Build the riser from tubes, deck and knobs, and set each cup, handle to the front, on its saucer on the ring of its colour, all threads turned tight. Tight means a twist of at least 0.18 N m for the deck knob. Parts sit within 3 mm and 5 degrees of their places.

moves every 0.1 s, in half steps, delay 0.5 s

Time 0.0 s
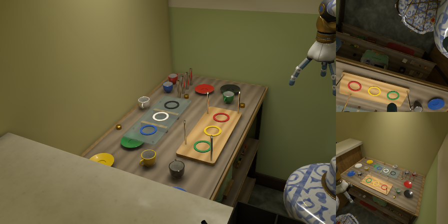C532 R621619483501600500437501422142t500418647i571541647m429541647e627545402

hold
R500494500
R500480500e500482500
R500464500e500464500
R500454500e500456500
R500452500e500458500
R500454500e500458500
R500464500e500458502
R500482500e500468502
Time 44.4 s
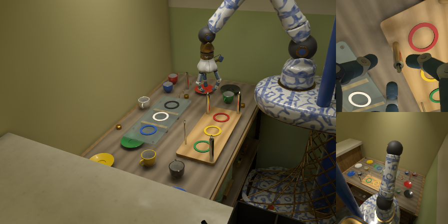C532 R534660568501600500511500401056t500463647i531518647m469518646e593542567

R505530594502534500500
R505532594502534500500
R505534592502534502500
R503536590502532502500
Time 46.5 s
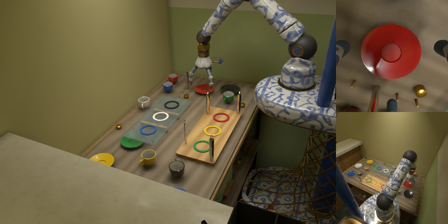C532 R538685627500600501443501418125t500430647i561535647m439535647e582563595

R500504498t500497500i491495500m510494500
Rt500493500i499500500m501500500
Rt500496500i500499500m501500500
Rt500501500i497498500m503498500
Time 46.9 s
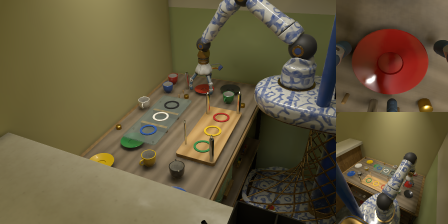C532 R538694627501600501443501418116t500436647i558533647m443533647e579568597

Rt500505500
Rt500505500i495498500m505497500
Ri496498500
hold
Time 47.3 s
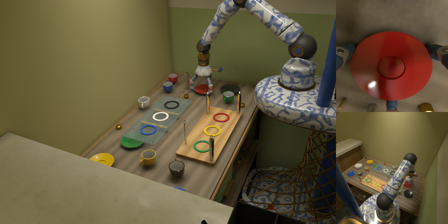C532 R538695626500600501443501418105t500435647i551530647m450529647e579568597

hold
hold
hold
hold
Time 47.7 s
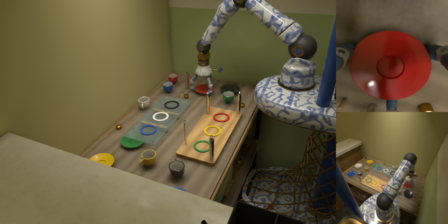C532 R538695627500600501443501418101t500438647i550529647m451528647e579568597

R500478498
R502456492
R506438470
R506428448
R511426428
R513432418
R513440412
R513444408
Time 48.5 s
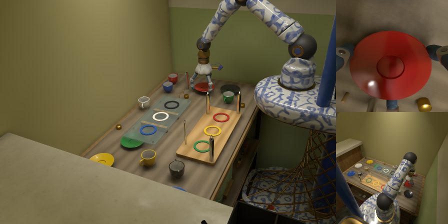C532 R538689625500600501443501418101t500438647i550529647m451528647e582562594

R515448404
R515452402
R515456402
R515460400
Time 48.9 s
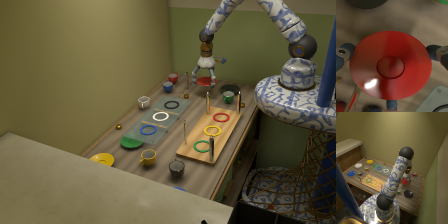C532 R540674609500600502443501418101t500438647i550529647m451528647e589549581

R515464398
R515468396
R515476396
R513486398
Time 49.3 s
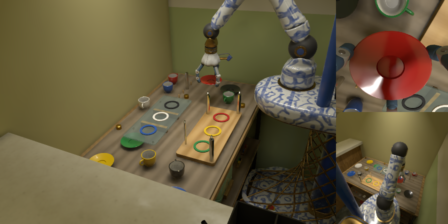C532 R543663588500600502443501418101t500438647i550529647m451528647e597540568

R511506416
R508526436i496498500m505499500
R504548464
R502566488498498500500
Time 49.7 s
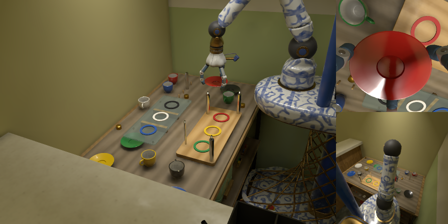C532 R546655566500600502443501418101t500438647i550529647m451528647e605535558

R500584498
R500590500
R500574500
R502550502
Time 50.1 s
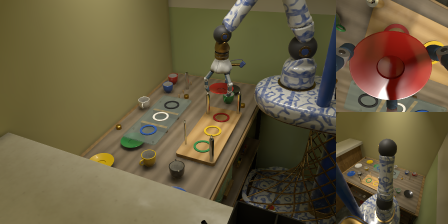C532 R548658549500600501443501418101t500438647i550529647m451528647e601536555

R502524502
R500506500
hold
hold
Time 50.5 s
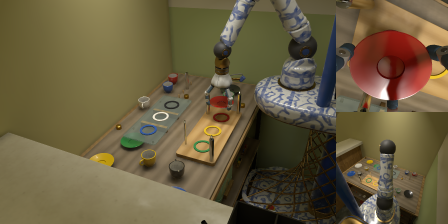C532 R548677548500600501443501418101t500438647i550529647m452529647e586544555

R500512500m504497500
R500526502502500500500
R500532502
R502530500502500500500
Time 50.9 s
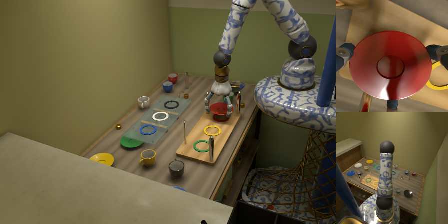C532 R548682549500600501443500418101t500438647i550529647m452529647e584546555

R502524500
R500516500t500502500i497499500m503499500
R500508500t500501500i499500500m501500500
Rt500499500i501500500m499500500
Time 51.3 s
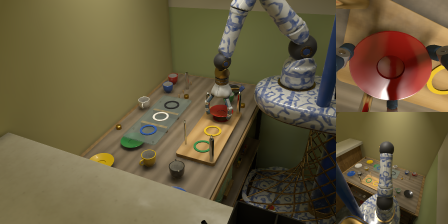C532 R548686549500600501443501418101t500438647i550529647m452528647e580549553

Rt500498500i501501500m499501500
Rt500498500i502501500m498501500
Rt500497500i503501500m498501500
Rt500495500i506503500m494503500
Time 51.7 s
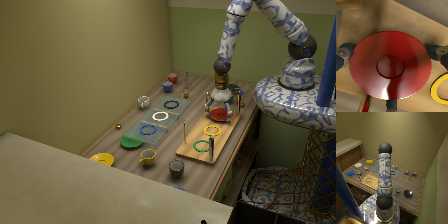C532 R548690549500600502443502418101t500438647i550529647m452528646e577552552

Rt500494500i508504500m491505500
Rt500497500i506504500
hold
hold
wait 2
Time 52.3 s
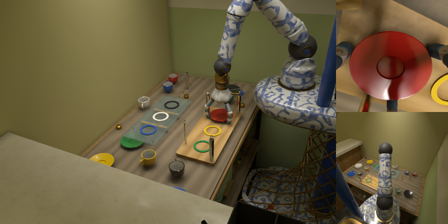C532 R548690549500600502443502418114t500432647i556532647m446532647e577552552

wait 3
R500478500
R500452500
R502424500
R500406500t500504500i498499500m502498500
R500404502500502500500t500509500i493496500m507496500
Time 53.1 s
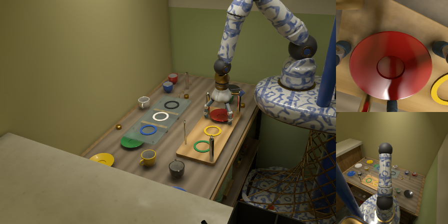C532 R548690549500600502443502418121t500431647i559534647m441534647e577552552

R498414506500504500500t500512500i490494500m510494500
R490432522500508500500i490494500m511494500
R478446544502512500500t500506500i490494500m511494500
R466460570502516502500t500504500i491495500m505497500
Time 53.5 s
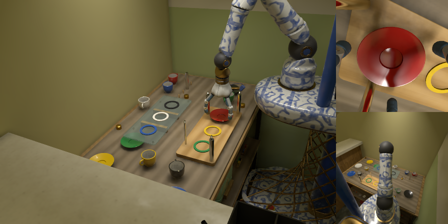C532 R548678549500600502443501418121t500431647i559534647m441534647e589542554

R457470588502518504500t500504500i496498500m504497500
R453478596502520504500t500506500i497498500m503498500
R451484598502522504500t500497500i498499500
R451490598502522504500t500498500i495497500m505498500
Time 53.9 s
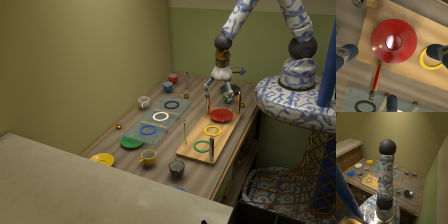C532 R547661552499600502439501420097t500443647i549528647m451528647e601537556

R451494600502520504500t500502500i499499500m501500500e468520526
R451498600504520506500
R451500598504520506500m499500500
R453502600502520506500t500500499i500500499m501500500
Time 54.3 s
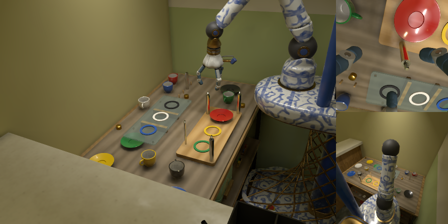C532 R538654571497600504429501430085t500448647i543525647m457525647e599538562

R451506600502522506500t500502500i497498500m504498500
R451510600502522506500i501500500m499500500
R451512598502520506500t500503500i501501500m499500500
R451516598502520506500
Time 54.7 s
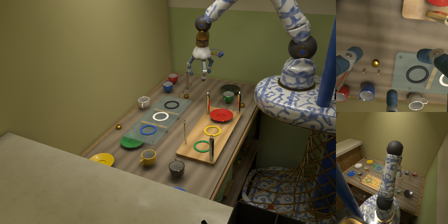C532 R527653593495600506419499442081t500449647i541524647m459524647e591543569

R453520598502520508500i501501500
R453524596502520508500
R451528594502520508500
R451536592502522508500
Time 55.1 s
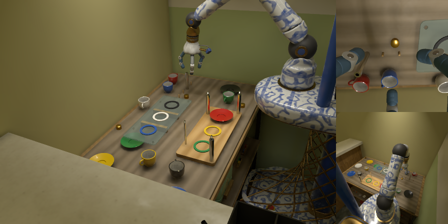C532 R517655615493600507411497455078t500451647i540523647m460523647e582553579

R455546590502520506500
R459558580502518506500
R466566568502516506500
R478560542
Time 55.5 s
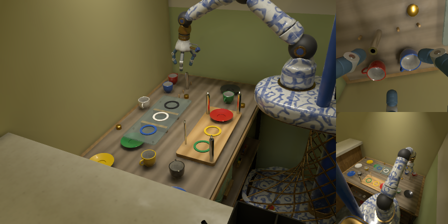C532 R507659636490599509405493469080t500452647i542524646m459524647e574568590

R488550518500504504500
R494526506
hold
R498500500
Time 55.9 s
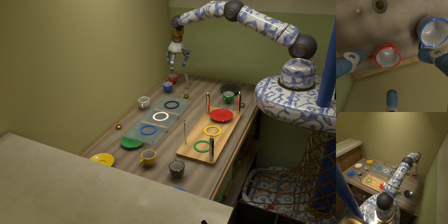C532 R498670655488599511402490483080t500452647i542524646m459524647e567593600

hold
R500502498
R500514500
R500526500
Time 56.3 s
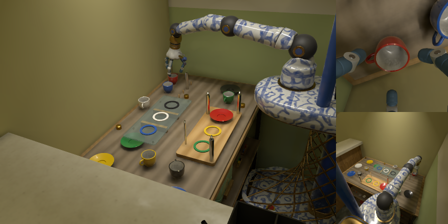C532 R496678659487599511402489486080t500452647i542524646m459524647e567602602

R498536500
R498540498t500503500i498499500m502499500
R500534498t500508500i493496500m507496500
R500524500t500512500i490494500m510494500
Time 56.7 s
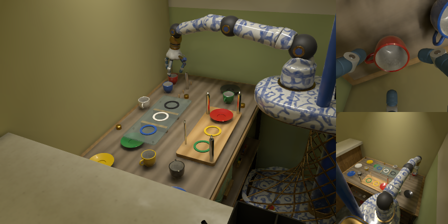C532 R495679659487598511402488486080t500452647i542524646m459524647e566603602

Rt500512500i490494500m510494500
Rt500511500i490494500m510494500
R502500500t500503499i496498499m504498499
Rt500506498i492496498m508496498
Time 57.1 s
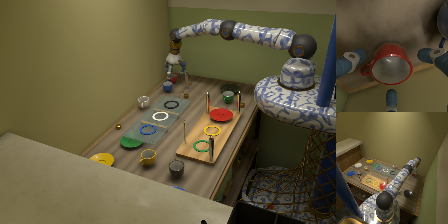C532 R495687659487599511402488486075t500455647i540523647m460523647e566608602

R500500500t500510496i487492495m514492495
Rt500512496i485491495m516491494
R500496500
R500478500
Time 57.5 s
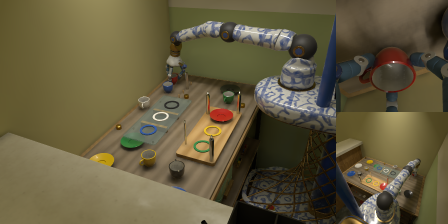C532 R495689659487598511402488486053t500466647i530518647m469518647e566609602

R500458500m514492495
R504436494500502500500
R510422486500506500500
R522418468500514498500
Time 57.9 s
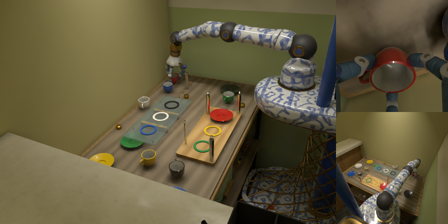C532 R495689659487598511402488486051t500467646i529517646m471517646e566609602

R534426448498522498500
R544436432496528498500
R551444424496532498500
R551452418498532498500
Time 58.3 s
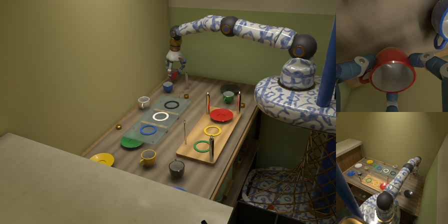C532 R496676657487598512401488488051t500467646i529517646m471517646e567597601

R551458416498532496500m513491495
R549462412496532496500
R549468412496532498500
R551472410498532498500
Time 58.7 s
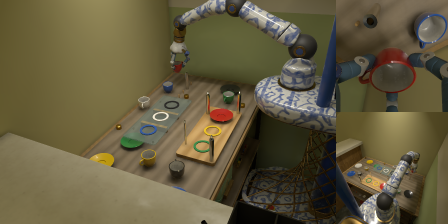C532 R505662644489599513401488508051t500467646i529517646m471517646e572571590

R551474408498532496500
R549478408498532496500
R547482408498532498500
R545486406498532498500
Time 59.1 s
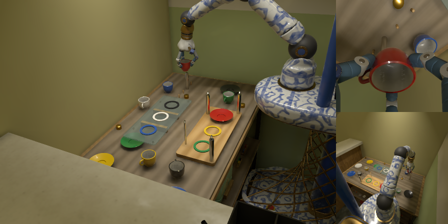C532 R516654626493599514406489531051t500467646i529517646m471516646e579554576

R545488404500532498500
R545492404500532498500
R543498402500534498500
R541504402500532498500
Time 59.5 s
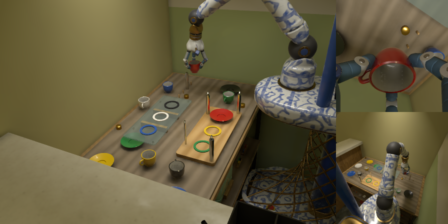C532 R526649606496599514416489553051t500467646i529517646m471516646e588544562

R539510402500532498500
R537520404500532498500
R535530406502532498500
R529544412502532498500e490508458
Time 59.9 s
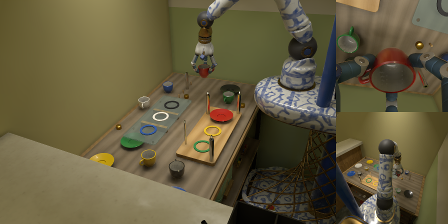C532 R536648585500599515431489572051t500467646i529517646m471516646e598538553

R525558420500530500500e474516454
R518572440500526500500
R512578460502520500500
R506566478500512500500
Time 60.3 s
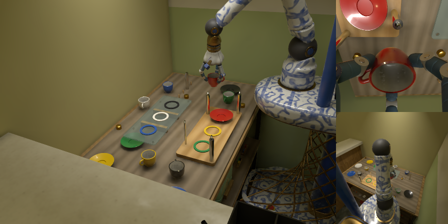C532 R544652564504599516450488586051t500467646i529517646m471516646e602536545

R502546490
R502524498
R500506500500500500500
hold
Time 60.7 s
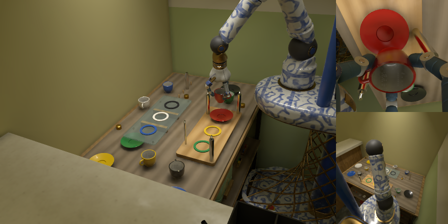C532 R548667550507598517468487594051t500467646i529517646m471516646e594542535

hold
hold
hold
R500512500498500500500
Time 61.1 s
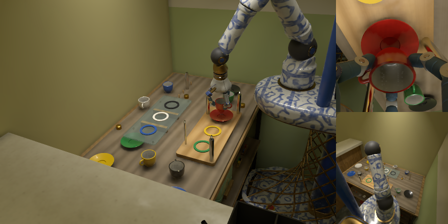C532 R548674549508598516470487594051t500467646i529517646m471516646e589545533

R502526502498500502500
R500532502498500502500
R502532500496500502500
R500526500
R500518500t500509498i490493497m510493497
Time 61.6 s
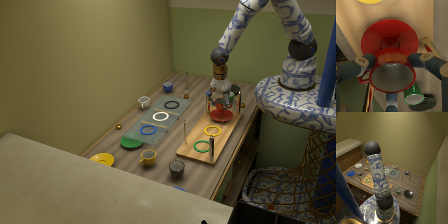C532 R548675549508598516470487595051t500467646i529517646m471516646e588545533

R500508500t500503499i496498499m503498499
Rt500499500i501500500m499500500
Rt500499500i501501500m499501500
Rt500498500i502501500m499501500
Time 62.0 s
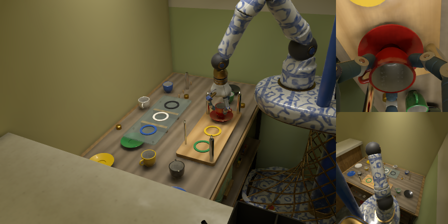C532 R548682549507599514470489595051t500467646i529517646m471516646e584549534

Rt500498500i502501500m498501500
Rt500494500i505503500m495503500
Rt500492500i507505500m493505500
Rt500493500
hold
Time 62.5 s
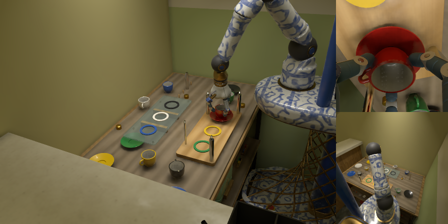C532 R548683549506599514470489595055t500464646i531517646m469517646e583549534

hold
hold
hold
hold
R500478500
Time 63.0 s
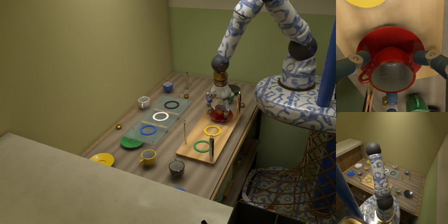C532 R548683549506599514470489595070t500456646i537522646m463521646e583549534

R500454500t500502500i498499500m502499500
R500428500t500508500i493496500m507496500
R500412502t500512500i490494500m510494500
R498418508t500512500i490494500m510494500
R492432522t500512500i490494500m510494500
R480446548498500500500t500501500i498499500m502499500
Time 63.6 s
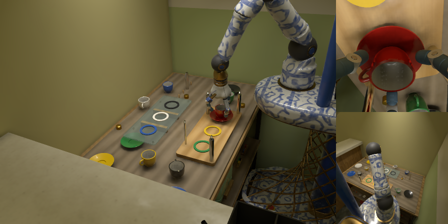C532 R548680549506599513470489595072t500456646i538522646m462522646e586546534

R471456576496500500500t500506498i493495498m507496498
R465466592496500502500t500503500i498498500m502499500
R461476598496500502500t500503499i497498499m503498499
R461484600496500502500t500506499i492496498m507496498
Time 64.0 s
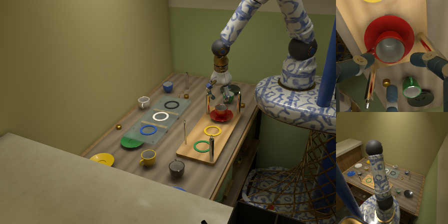C532 R548662550506599513470489595050t500468646i529517646m471517646e599539539

R461490602498500502500t500499501i501501501m499501501
R461494604498500502500t500503499i496498499m504498499
R461496602498500504500t500498501i503502502m498501502
R461500602496500504500t500502499i497498499m503498499
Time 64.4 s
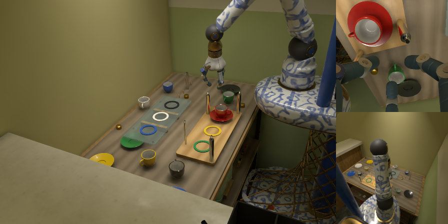C532 R542653567505599510470492595037t500474646i523513646m477513645e597538547

R461504602t500506498i492496497m507496497
R461508602498500504500t500498501i501501501m498501501
R461512600496500504500
R461516600496500504500t500495502
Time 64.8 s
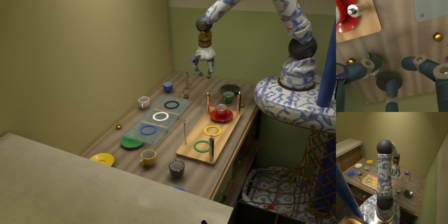C532 R533651589504600507470494595032t500476645i521512645m479512645e589543555

R461524600498500504500
R463532592498500504500
R467540582498500504500i501500500
R478542556
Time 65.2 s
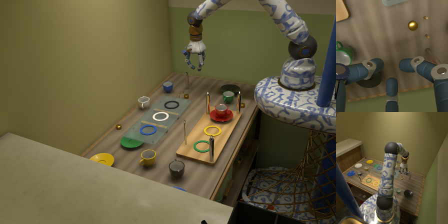C532 R525652611503600504470497595027t500477645i518511645m482511645e579552568

R488538528500500502500
R494522510
hold
hold
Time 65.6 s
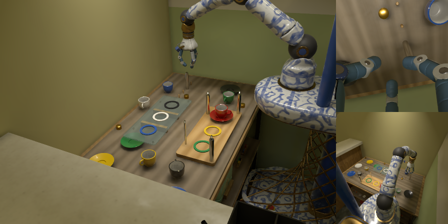C532 R517658632501600501470499596035t500474646i522513647m477513646e571566582

R500500498
R500502498
R500516500
R500532500
